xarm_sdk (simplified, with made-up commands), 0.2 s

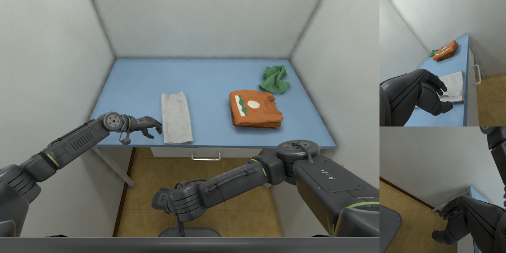R 229 76 886, 2 -13 -99, 26 96 -12, 32, tips 12 17 104, 17 62 105, 3 62 105, -10 62 102, -23 63 92. L 519 148 887, 0 -26 -97, -58 79 -21, 22, tips 13 -22 105, 18 -57 105, 3 -57 105, -10 -57 103, -24 -58 92. Base. Head 0 54. Camera 126 1 1498, 58 0 -82, 0 -100 0
right.set_servo_cartesian([228.8, 75.8, 885.9, -173.0, 3.1, 165.1])
right.set_gripper_position(340)
right.move_thumb(12.3, 17.0, 104.2)
right.move_index(17.5, 61.5, 105.0)
right.move_middle(2.9, 62.1, 105.0)
right.move_ring(-10.4, 61.8, 102.2)
right.move_little(-23.2, 63.5, 91.5)
left.set_servo_cartesian([518.7, 148.0, 887.0, -167.5, -8.5, -145.7])
left.set_gripper_position(236)
left.move_thumb(12.9, -21.6, 105.0)
left.move_index(17.7, -56.7, 105.2)
left.move_middle(3.1, -56.5, 105.1)
left.move_ring(-10.4, -56.6, 102.5)
left.move_little(-23.5, -58.4, 91.9)
base.move(0.0, 0.0, 0.0)
head.move(0.0, 54.5)

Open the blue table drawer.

right.set_servo_cartesian([246.3, 54.1, 881.8, -176.8, 4.4, 158.4])
right.set_gripper_position(343)
right.move_thumb(12.4, 16.7, 104.3)
right.move_index(17.4, 61.6, 105.0)
right.move_middle(2.9, 62.2, 104.9)
right.move_ring(-10.4, 61.8, 102.1)
right.move_little(-23.1, 63.6, 91.5)
left.set_servo_cartesian([518.7, 148.1, 887.0, -167.5, -8.4, -145.7])
left.set_gripper_position(234)
left.move_thumb(12.8, -21.7, 105.0)
left.move_index(17.9, -56.9, 105.2)
left.move_middle(3.2, -57.0, 105.2)
left.move_ring(-10.4, -56.7, 102.5)
left.move_little(-23.4, -58.3, 92.1)
base.move(0.2, 0.1, 0.0)
